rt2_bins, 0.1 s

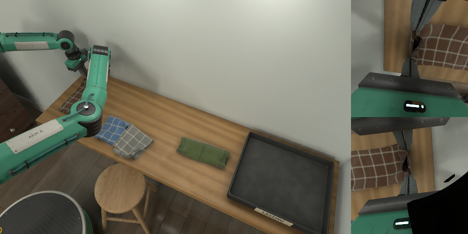R 753 -5 59, 0 35 -94, 98 19 7, 2. L 741 86 53, 5 -13 -99, -99 -12 -4, 3. Base. Camera 234 -809 927, 50 33 -80, 55 -83 0

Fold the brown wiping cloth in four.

0 118 127 137 124 118 128 255 117 127 139 128 118 129 255 128 128 128
